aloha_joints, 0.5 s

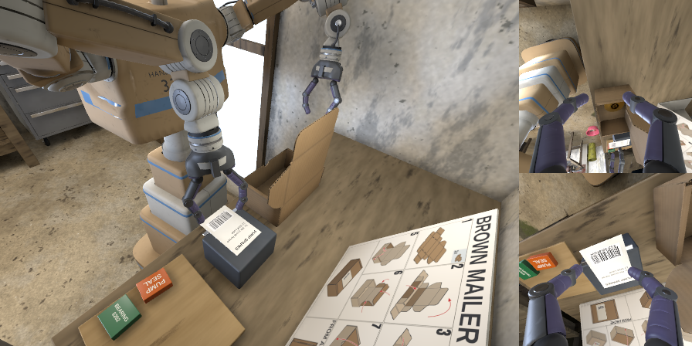R joints 124 29 -118 120 -72 5 120, 398 -249 955, 23 -9 -97, 55 84 5, 69, tips 0 -43 146, 0 42 146. L joints 128 33 -118 101 -60 29 -30, 432 200 1015, 9 -26 -96, 97 -18 14, 52, tips 0 35 146, 0 -34 147. Torso joints 472. Base. Camera 622 -508 1357, -36 67 -65, 85 52 7
[2.230, 0.577, -2.062, 1.757, -1.044, 0.504, -0.517, 0.41, 0.000, 0.035, 0.146, 0.000, -0.034, 0.147, 2.162, 0.508, -2.056, 2.093, -1.250, 0.090, 2.100, 0.55, 0.000, -0.043, 0.146, 0.000, 0.042, 0.146, 0.472, 0.000, 0.000, 0.000]

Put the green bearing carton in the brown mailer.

[2.228, 0.577, -2.062, 1.758, -1.042, 0.500, -0.516, 0.41, 0.000, 0.035, 0.146, 0.000, -0.034, 0.147, 2.231, 0.671, -2.170, 2.113, -1.288, 0.131, 2.280, 0.55, 0.000, -0.043, 0.146, 0.000, 0.043, 0.147, 0.473, 0.000, 0.000, 0.000]
